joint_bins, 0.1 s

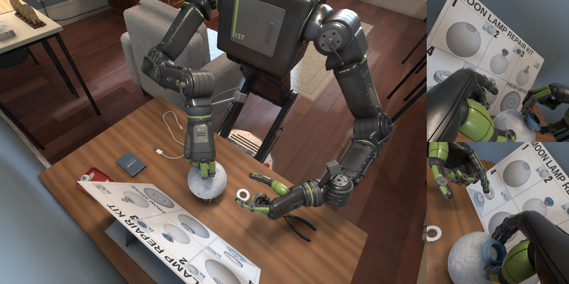R joints 57 4 -59 93 38 -82 30, 478 116 164, -2 4 -100, 77 64 1, 42, tips 16 17 124, 24 74 125, 6 74 125, -10 42 56, -22 42 51. L joints -1 47 -2 100 117 -41 11, 474 242 170, 10 -97 -21, -100 -10 -1, 44, tips 15 -6 125, 15 -87 126, 6 -44 74, -10 -40 66, -21 -39 60. Torso joints 406. Base. Camera 737 298 699, -50 -33 -80, -60 80 5

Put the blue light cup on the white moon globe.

127 128 127 128 127 129 128 72 128 128 128 128 128 128 128 128 128 128 128 128 128 128 128 128 128 128 128 128 128 128 117 128 128 128 128 128 128 128 128 128 128 128 128 128 128 128 128 128 128 128
